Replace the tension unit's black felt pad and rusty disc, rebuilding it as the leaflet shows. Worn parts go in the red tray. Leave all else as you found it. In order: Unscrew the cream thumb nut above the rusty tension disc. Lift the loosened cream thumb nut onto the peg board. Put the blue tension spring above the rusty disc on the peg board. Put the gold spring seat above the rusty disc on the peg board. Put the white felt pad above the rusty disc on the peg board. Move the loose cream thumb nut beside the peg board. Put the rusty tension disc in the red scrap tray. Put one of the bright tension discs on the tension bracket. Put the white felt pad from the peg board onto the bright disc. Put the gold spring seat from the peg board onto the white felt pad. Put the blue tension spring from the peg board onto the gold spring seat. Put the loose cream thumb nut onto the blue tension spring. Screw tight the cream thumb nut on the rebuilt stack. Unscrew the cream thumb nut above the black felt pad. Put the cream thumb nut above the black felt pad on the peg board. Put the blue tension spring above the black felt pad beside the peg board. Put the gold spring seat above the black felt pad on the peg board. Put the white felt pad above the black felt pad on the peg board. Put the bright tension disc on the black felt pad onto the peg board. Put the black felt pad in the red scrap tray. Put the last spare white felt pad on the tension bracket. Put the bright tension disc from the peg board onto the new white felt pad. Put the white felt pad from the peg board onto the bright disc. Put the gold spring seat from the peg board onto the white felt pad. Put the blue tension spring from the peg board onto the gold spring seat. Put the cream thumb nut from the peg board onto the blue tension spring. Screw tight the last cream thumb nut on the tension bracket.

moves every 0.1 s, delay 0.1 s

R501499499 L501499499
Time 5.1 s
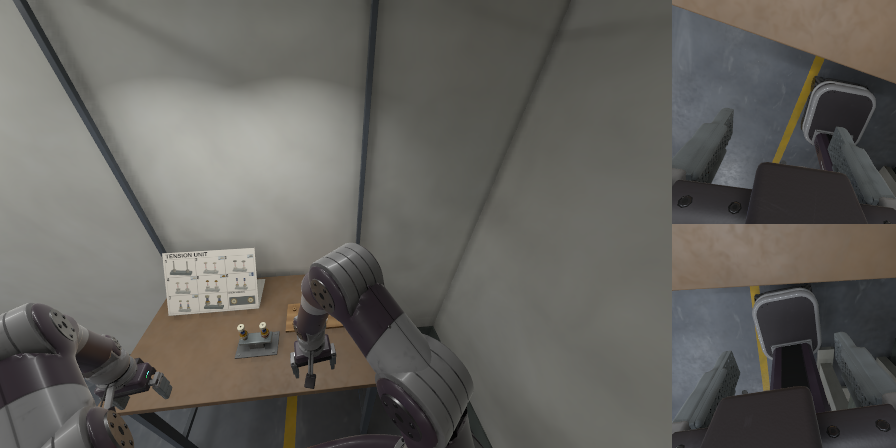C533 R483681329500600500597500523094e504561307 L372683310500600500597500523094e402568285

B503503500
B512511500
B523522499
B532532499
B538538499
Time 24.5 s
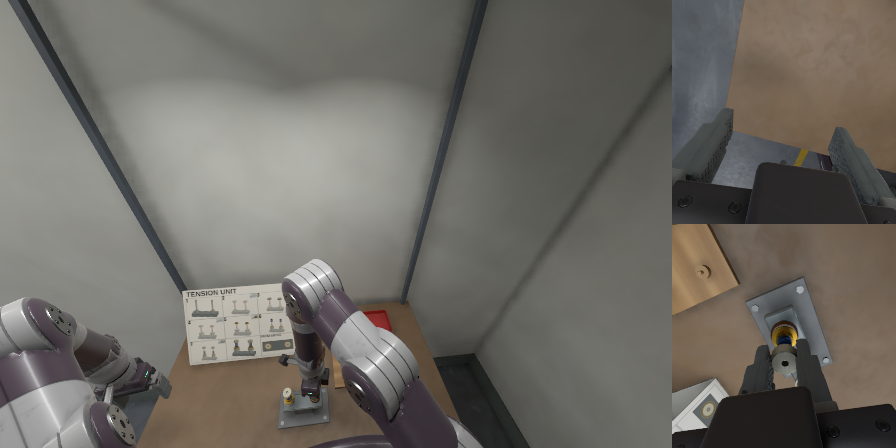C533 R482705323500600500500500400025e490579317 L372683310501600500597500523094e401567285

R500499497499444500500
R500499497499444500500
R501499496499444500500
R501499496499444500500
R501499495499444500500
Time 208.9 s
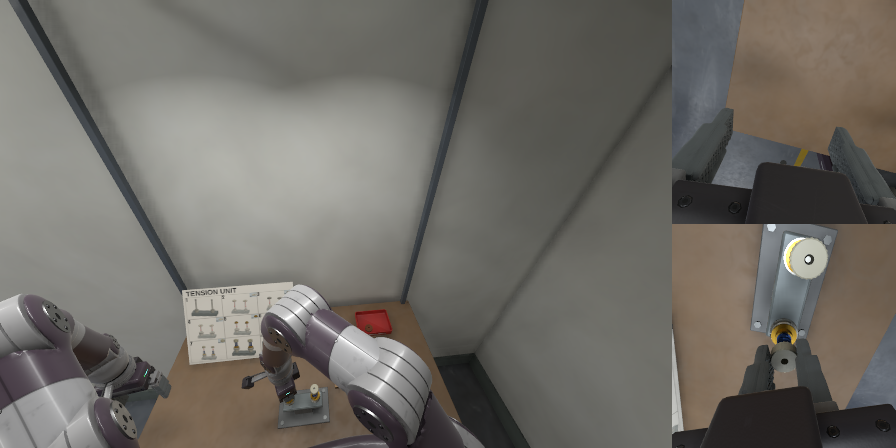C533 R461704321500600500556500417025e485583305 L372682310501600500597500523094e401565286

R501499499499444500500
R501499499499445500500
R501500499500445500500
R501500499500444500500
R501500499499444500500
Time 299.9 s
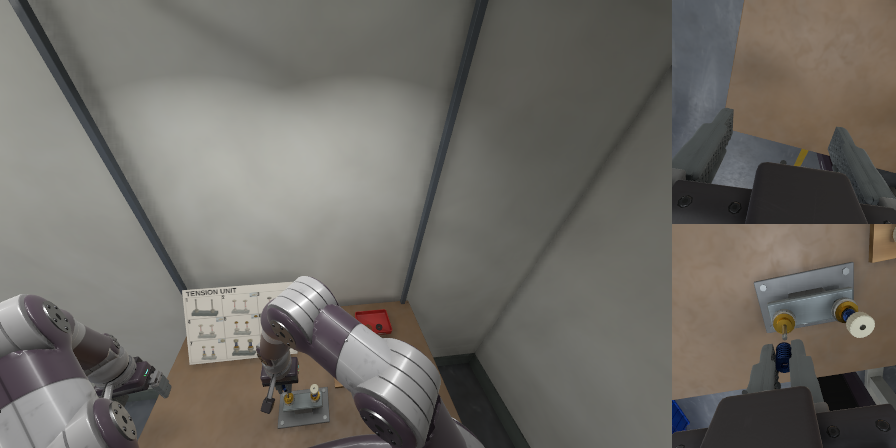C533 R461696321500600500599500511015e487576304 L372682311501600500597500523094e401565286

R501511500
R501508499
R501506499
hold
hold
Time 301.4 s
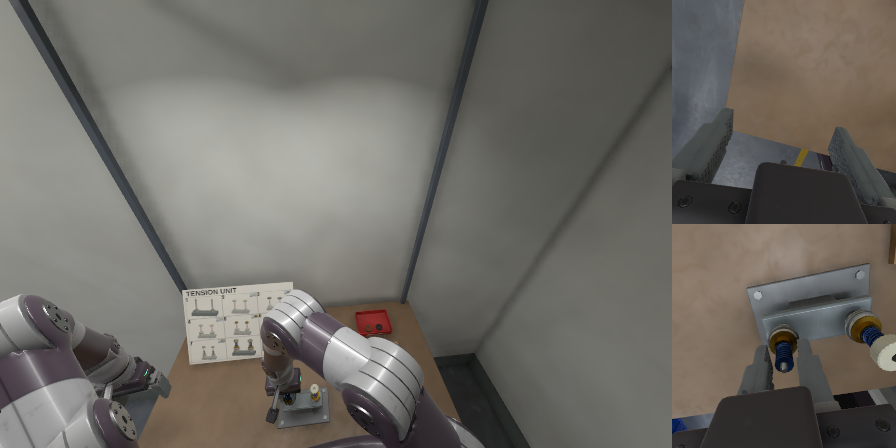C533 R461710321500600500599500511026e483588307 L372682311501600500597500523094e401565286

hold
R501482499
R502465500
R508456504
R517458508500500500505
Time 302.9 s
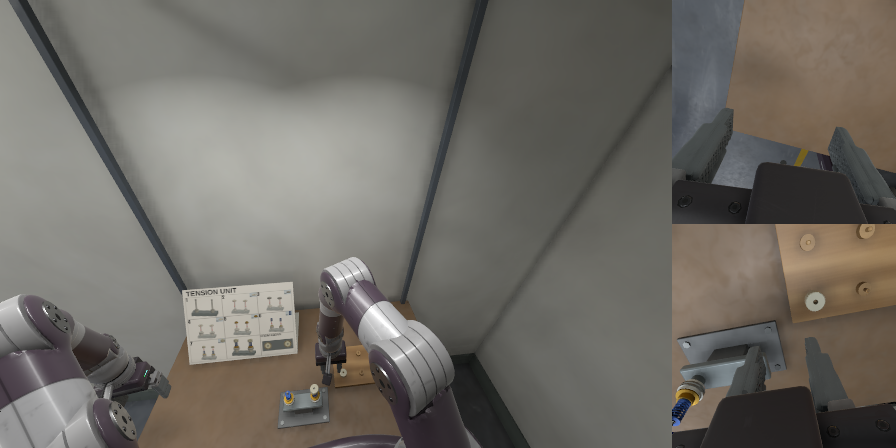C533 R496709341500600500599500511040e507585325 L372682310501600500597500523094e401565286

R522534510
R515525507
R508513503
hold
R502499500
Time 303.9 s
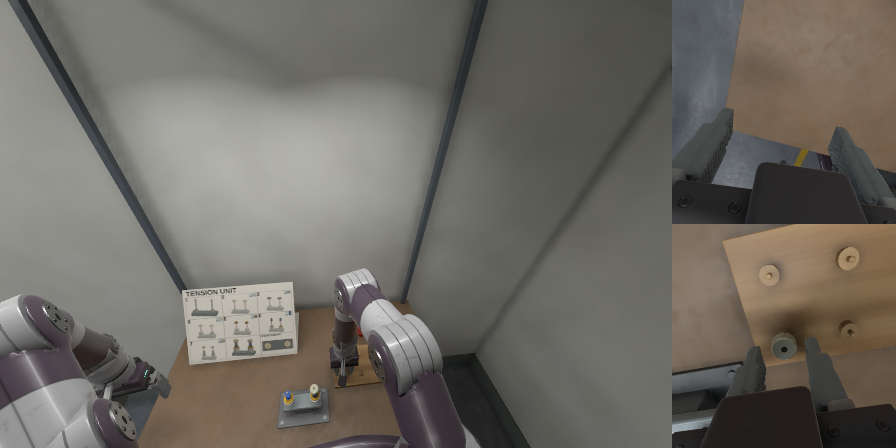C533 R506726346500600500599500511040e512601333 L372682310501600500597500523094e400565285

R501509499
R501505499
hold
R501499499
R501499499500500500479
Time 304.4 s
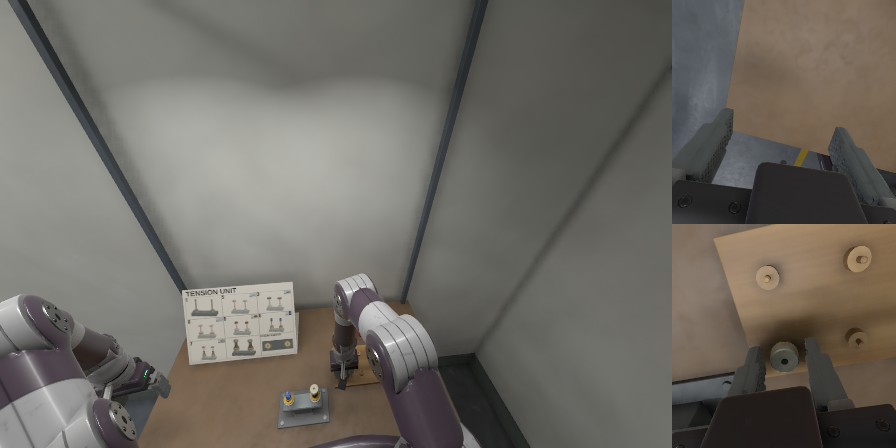C533 R506731346500600500599500511040e512605334 L372682310501600500597500523094e400565285

hold
hold
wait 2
R501499499500500500493
R501499499500500500504
hold
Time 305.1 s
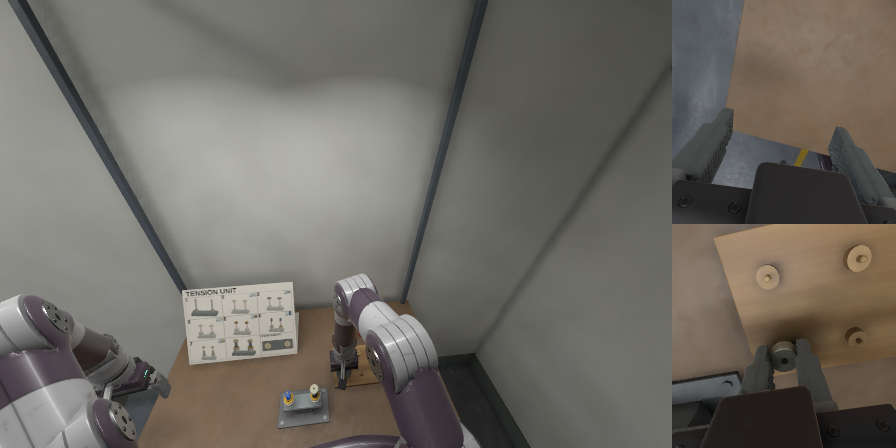C533 R506731346500600500599500511025e512605334 L372682310501600500597500523094e400565285

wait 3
R501489499
R501478499500498501500
R499470499500486500500
R497467497499471500500
R491465494499457500500
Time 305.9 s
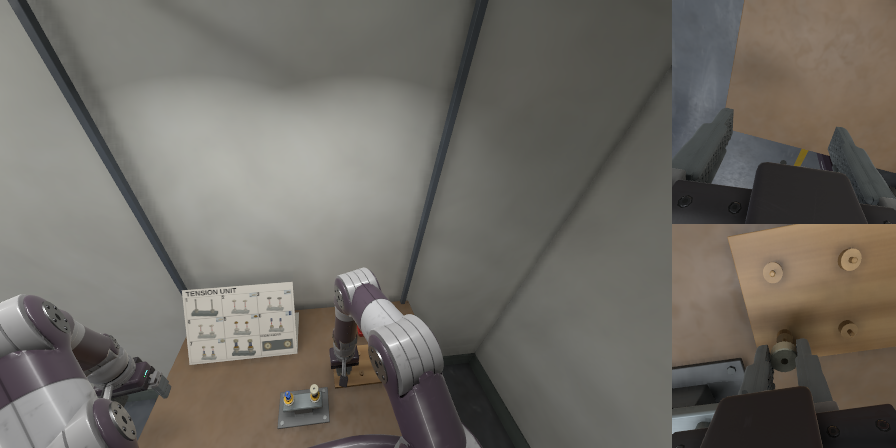C533 R506723346500600501598500519025e512597332 L372682310501600500597500523094e400565285

R485463491499448500500
R478465487500443500500
R474468485500442500500
R470473483499442500500
R468477481499442500500
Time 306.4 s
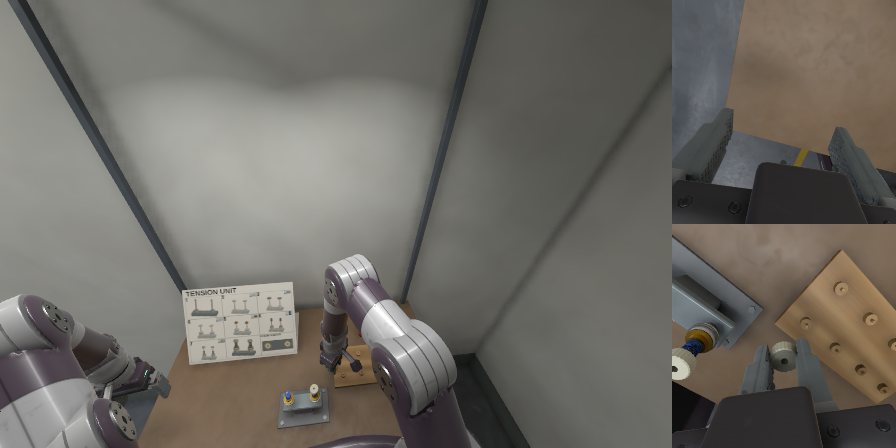C533 R496705341500600501544499590025e507581323 L372682310501600500597500523094e400565285

R466481480499443500500
R465484480499443501500
R464487479499442501500
R463490479499442501500
R463494479499442500500
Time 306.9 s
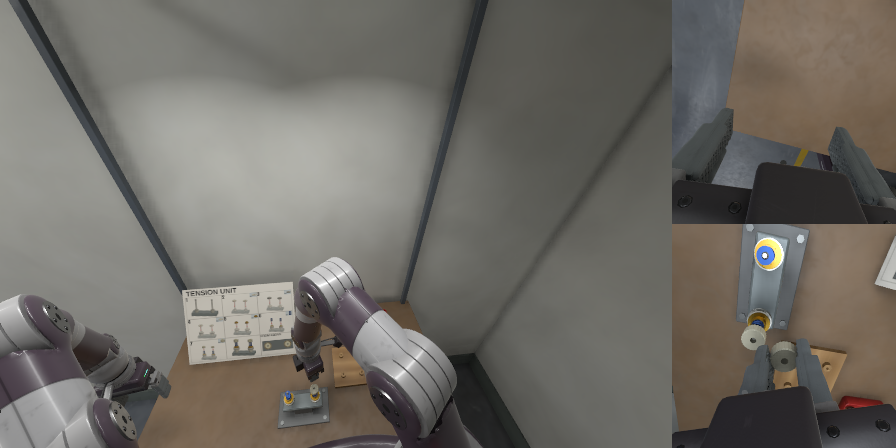C533 R478695331500600500444500583025e497573312 L372682310501600500597500523094e401565286

R465497479499444500500
R472499483500452501500
R482501488500462501500
R492501494499478501500
hold
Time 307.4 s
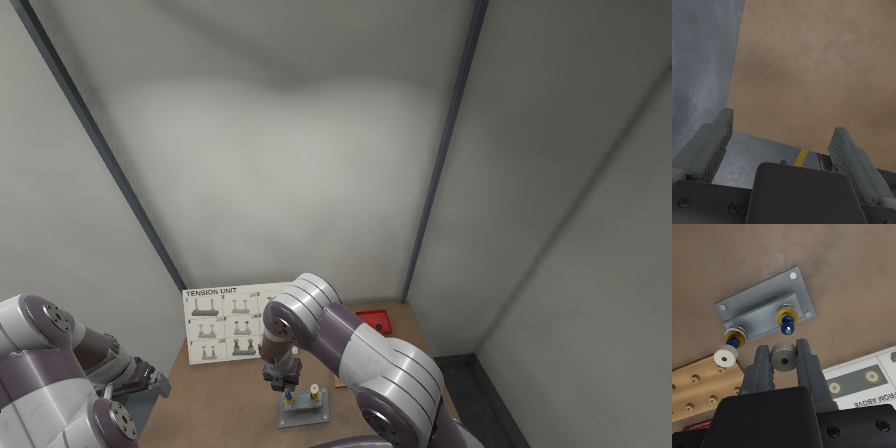C533 R462694322501600501400501505025e489574304 L372682311501600500597500523094e401565286

R500499500500499501500
hold
R501501499
R501509499
R502518500
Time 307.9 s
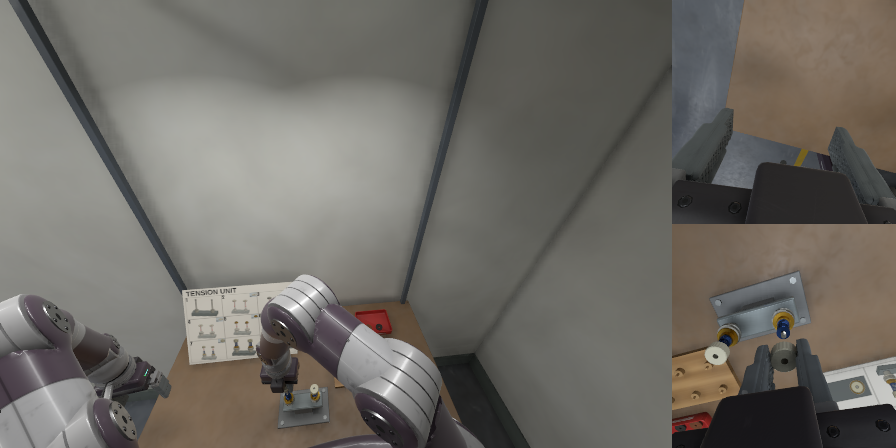C533 R461694321500600500400500498025e488575303 L372682311501600500597500523094e401565286

R502519500
R501516499
R501511499
R502508499
hold
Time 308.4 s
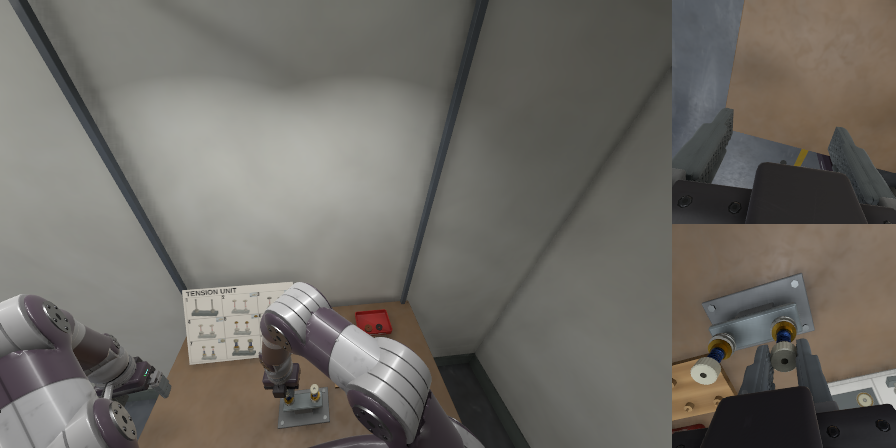C533 R461703321500600500400500499025e485582305 L372682310501600500597500523094e401565286

R501501499
hold
hold
R501501499500508500500
R501500499500518500500
R501500499500534500500
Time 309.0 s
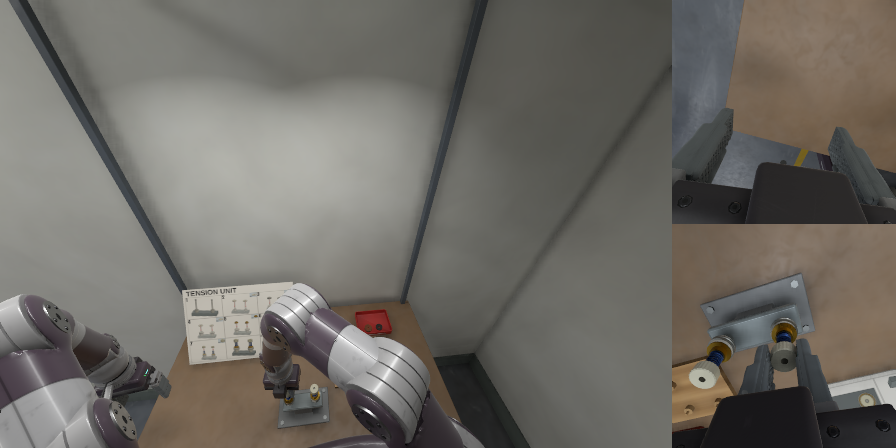C533 R461703321500600500400500503025e485583306 L372682311501600500597500523094e401565286

R501500499500547500500
R501500499500554500500
R501500499500556500500
R501500499500556500500
R501500500500556500500
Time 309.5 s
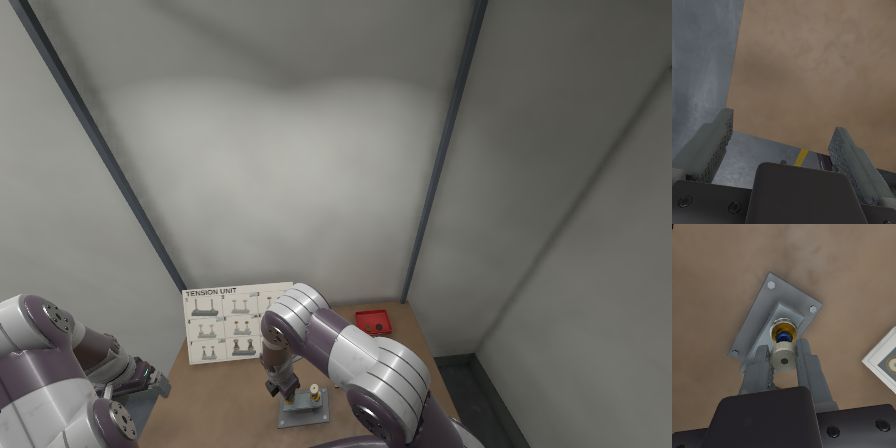C533 R461703321500600500434500575025e485583306 L372682311501600500597500523094e401565286

R501500500500556499500
R501500500500556499500
R501500500501556500500
R501500500501556500500
R501500500501556500500
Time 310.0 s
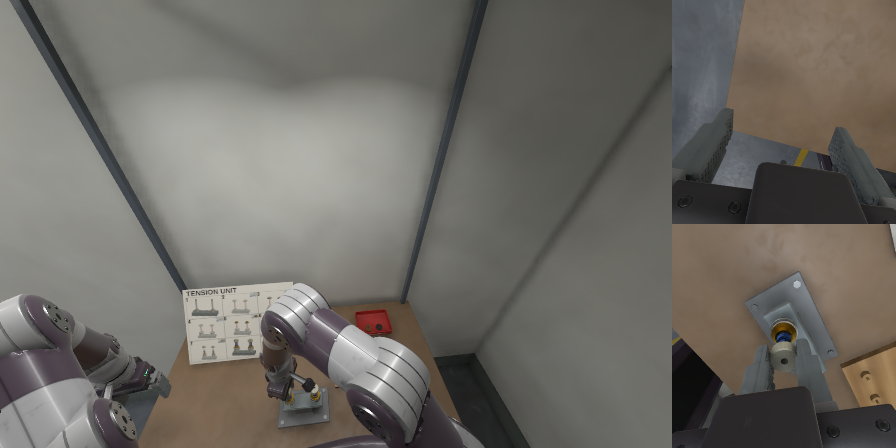C533 R461704321500600500530500595025e485583306 L372682311501600500597500523094e401565286

R501500500500556500500
R501500500500555500500
R501500500501555500500
R501500500501556500500
R501500500501556500500
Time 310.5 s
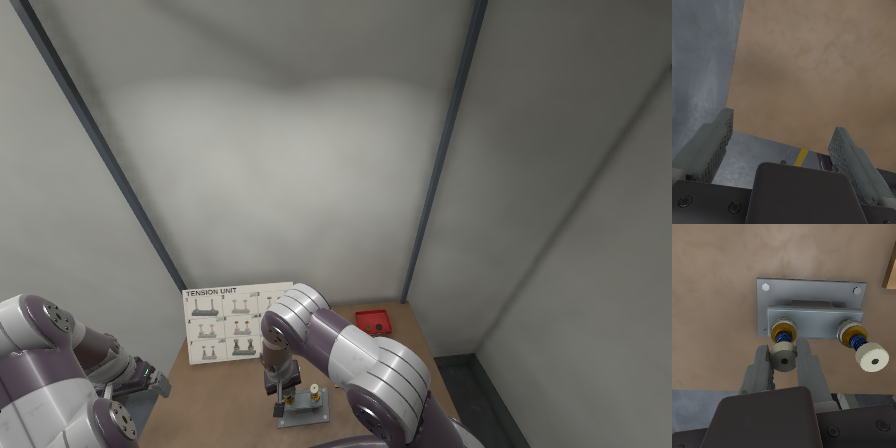C533 R461704321500600500597500523025e485583306 L372682311501600500597500523094e401565286

R501500500500555500500
R501500500500555500500
R501500500501556500500
R501500500501556500500
R501500500500555500500
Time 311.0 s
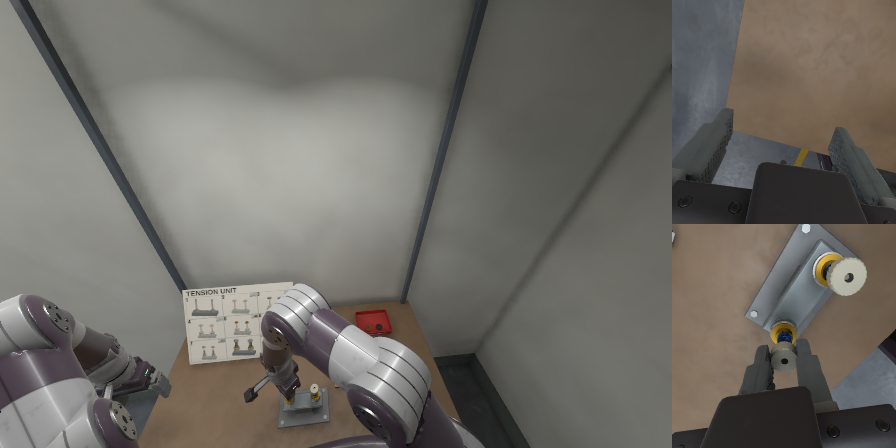C533 R461704321500600500570500429025e485583306 L372682311501600500597500523094e401565286

R501500500500555500500
R501500500501555500500
R501500500501552500500
R501499500500533500500
hold
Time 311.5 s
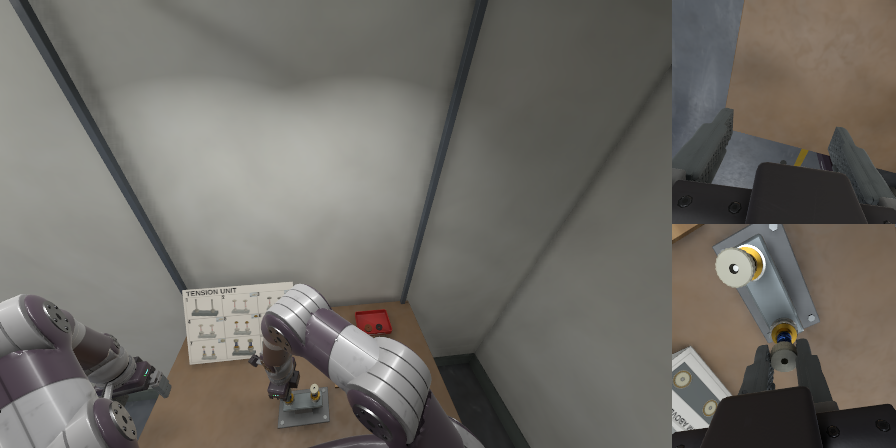C533 R461704321500600500477500403025e485583306 L372682311501600500597500523094e401565286

hold
R501500500500502500515
R501500500500500500508
R502500499500480500500
R502499499500457500500
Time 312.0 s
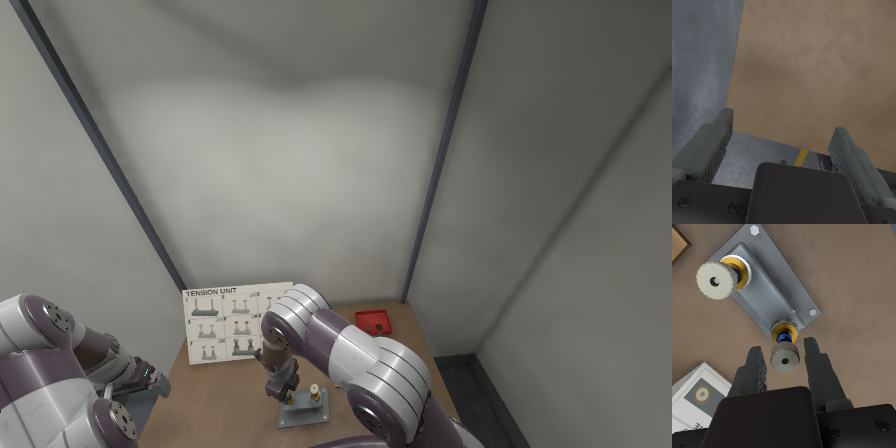C533 R461704321500600500466500406033e485583306 L372682311501600500597500523094e401565286

R501499499500446500500
R501499499500444500500
R501499499500445500500
R501499499500445501500
R501500499500444501500
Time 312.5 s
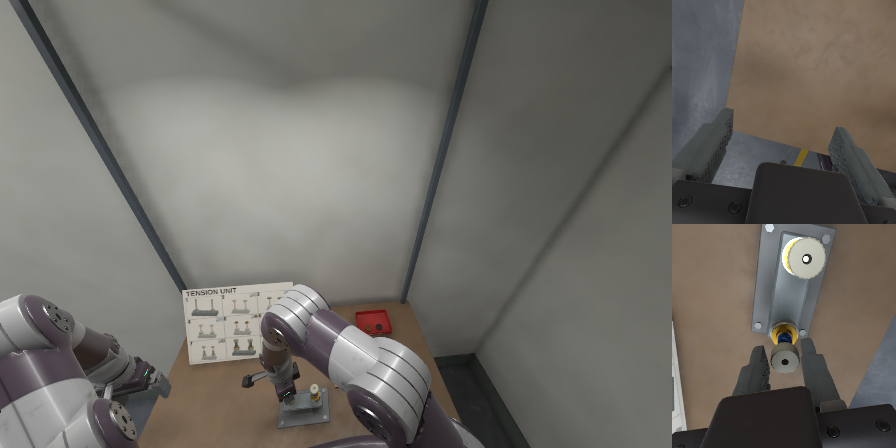C533 R461704321500600500554500416033e485583306 L372682311501600500597500523094e401565286

R502500499500444500500
R502499499500445500500
R501499499499445500500
R501499499499444500500
R501499500500444500500
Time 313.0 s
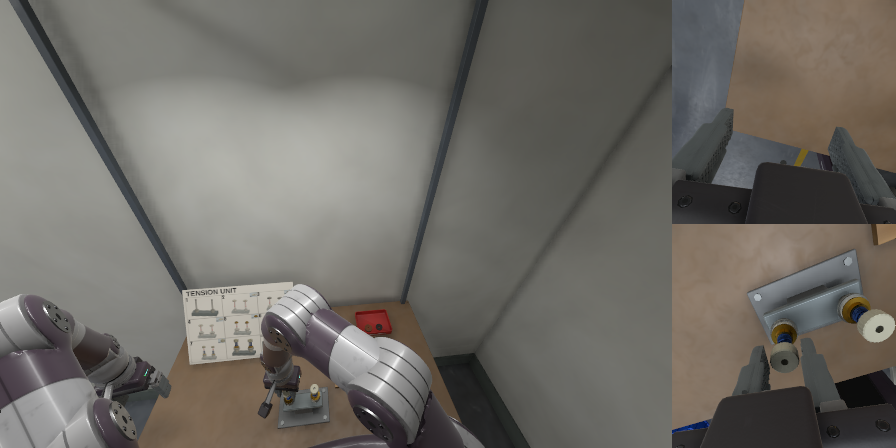C533 R461704321500600500600500503033e485583306 L372682311501600500597500523094e401565286

R501499500500445500500
R501500499500445500500
R501500499500445500500
R501499499500444500500
R501499499500444500500
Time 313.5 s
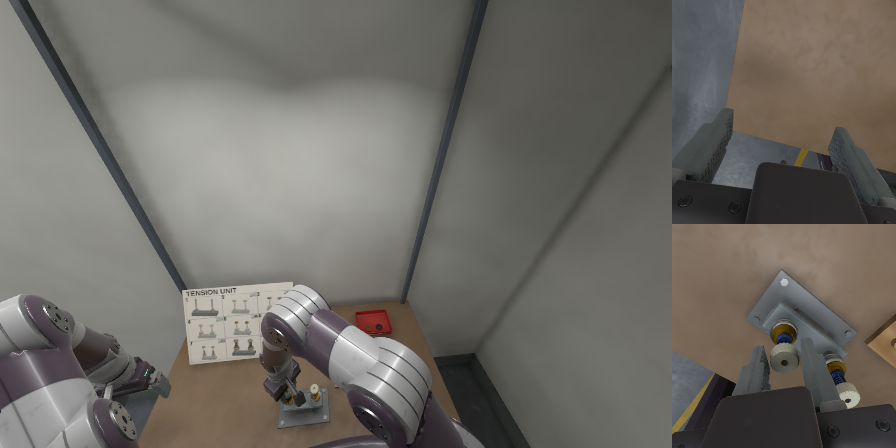C533 R461704321500600500549500587033e485583306 L372682311501600500597500523094e401565286

R502499500500445500500
R502499500500445500500
R501499499500444501500
R501499499500444501500
R501499499500445500500
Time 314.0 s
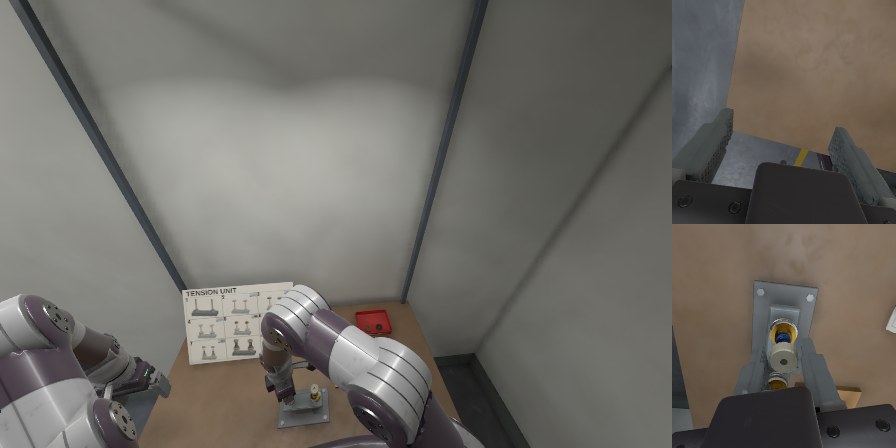C533 R461704321500600500450500587033e485583305 L372682311501600500597500523094e401565286

R501499499500445500500
R501500499500445500500
R502500500500445500500
R502499500500444500500
R501499499500444500500
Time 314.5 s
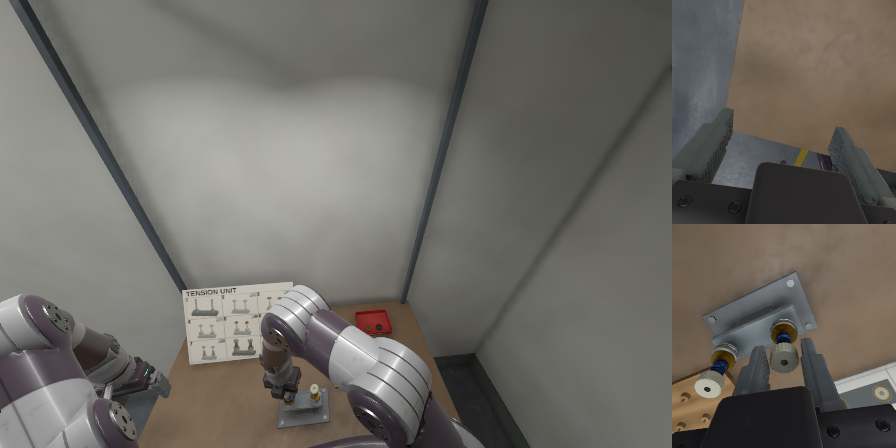C533 R461704321500600500400500503033e485583305 L372682311501600500597500523094e401565286

R501499499500448500486
R501499499500466501500
R501499499500488501500
R501499499500518500500
R501499499500543500500
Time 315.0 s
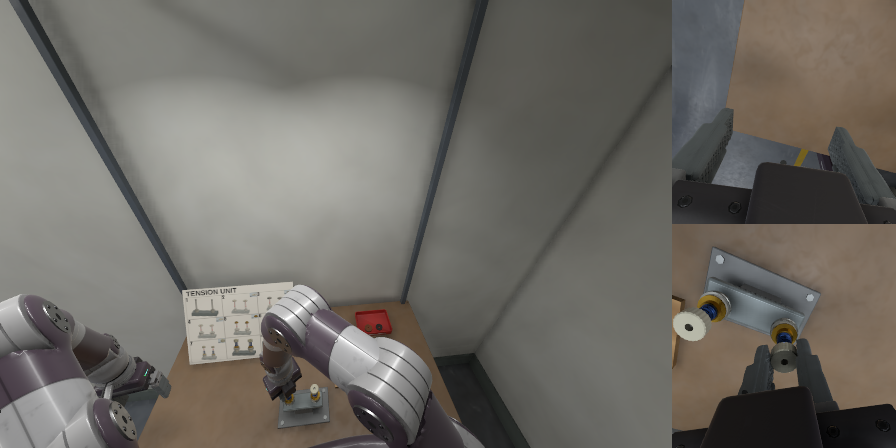C533 R461704321500600501423500437025e485583305 L372682311501600500597500523094e401565286

R501499499500554500493
R501499499500556500504
R501499499500556500500
R501499499500555500500
R501499500500555500500
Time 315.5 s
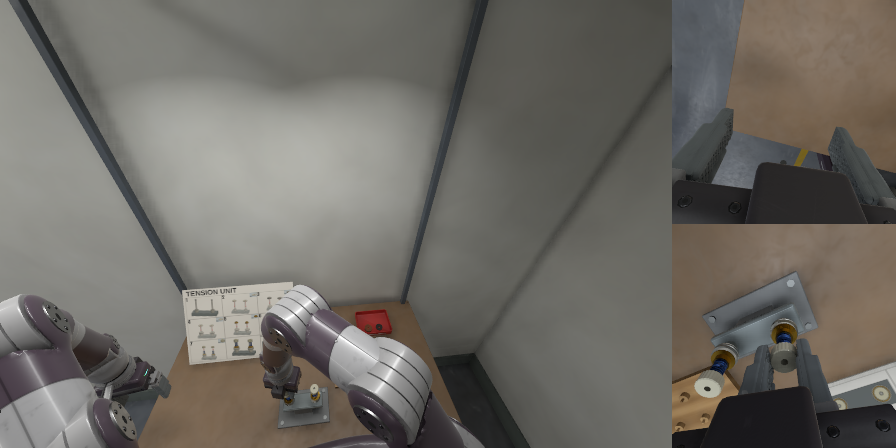C533 R461704321500600500403500523025e485583305 L372682310501600500597500523094e401565286

R501499500500556500500
R501499500501556500500
R501499500501555500500
R501499500500555500500
R501499500500556500500
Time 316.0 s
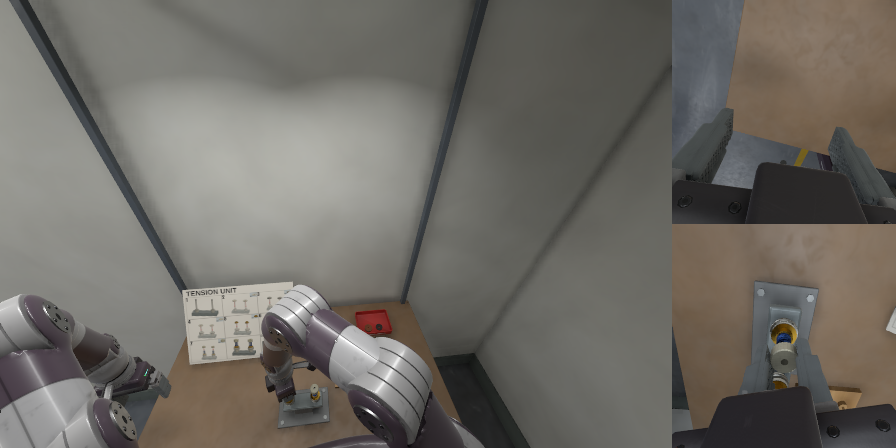C533 R461704321500600500469500595025e486583306 L372682311501600500597500523094e401565286

R501499500500556500500
R501499500500555500500
R501499500501555499500
R501499500500556500500
R501499500500556500500
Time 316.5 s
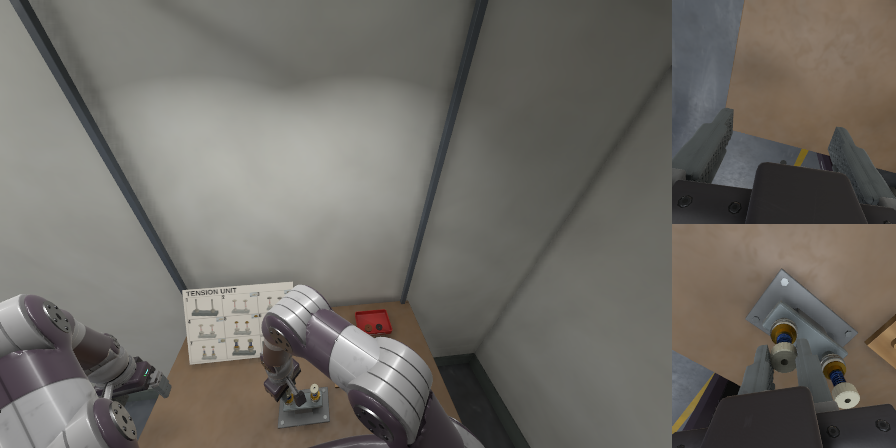C533 R461704321500600500565500576025e485583306 L372682311501600500597500523094e401565286

R501499500501555500500
R501499500501555500500
R501499500501555500500
R501499500500555500500
R501499500500556500500
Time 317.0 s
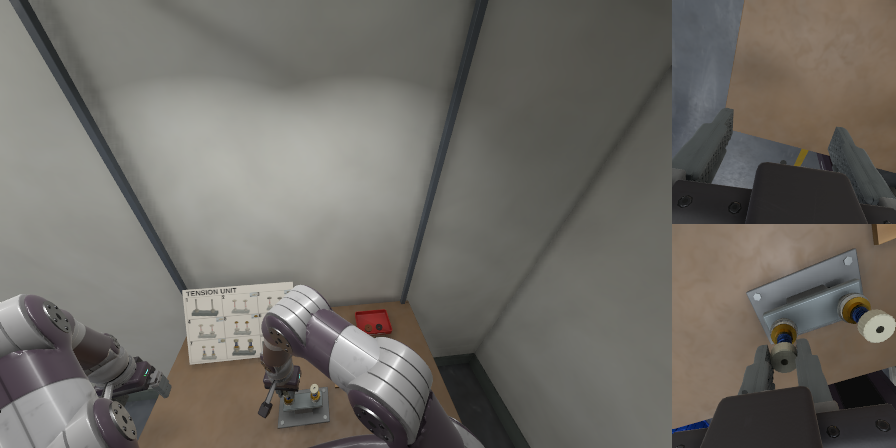C533 R461704321500600500599500483025e486583306 L372682311501600500597500523094e401565286

R501499500500556499500
R501498500501555499500
R501498500501555500500
R501498500500556500500
R501498500501556500500
